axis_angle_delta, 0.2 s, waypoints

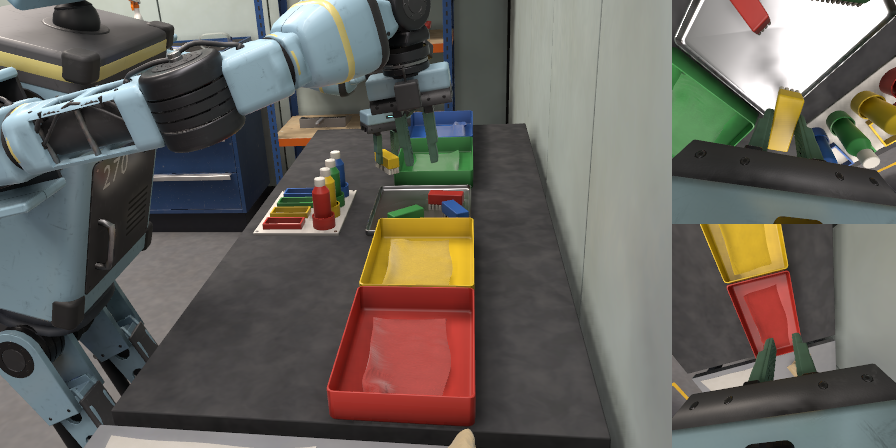R 605 -116 319, 13 -1 -99, 99 -4 13, 24. L 504 515 113, -1 2 -100, -87 -49 0, 29. Base. Camera 632 -1043 618, -16 91 -39, 99 13 -8

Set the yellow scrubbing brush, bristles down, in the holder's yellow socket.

right position: -0.1 0.0 0.1; rotation: -0.58 -0.81 -0.05 0.3
left position: -2.7 -2.4 4.0; rotation: 0.00 0.00 1.00 13.1; gripper: 2.3
base: 0.0 0.0 0.0
